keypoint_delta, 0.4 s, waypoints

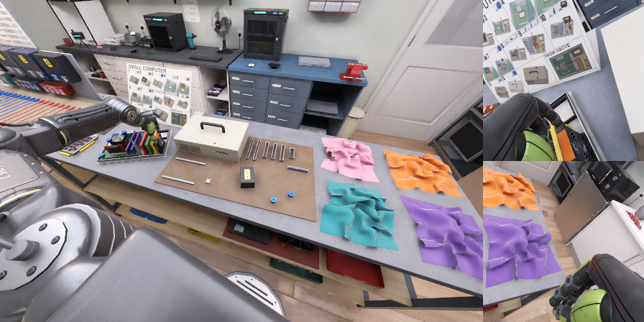R 568 352 -11, 0 100 0, 89 0 46, 0, tips 14 43 123, 24 50 125, 6 51 126, -10 41 60, -21 40 55. L -394 482 589, 1 100 0, 13 0 -99, 35, tips 15 -13 124, 14 -79 125, 6 -45 63, -11 -43 56, -22 -42 51. Base. Head 28 48. Camera 572, 0 74 67, 100 0 0

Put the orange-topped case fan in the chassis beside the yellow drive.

R500500500t502503499i500499500m500498499r500500500l500500499 L500506500499501515503501486t501470494i504530493m500500500r500500500l500500500 B500500500
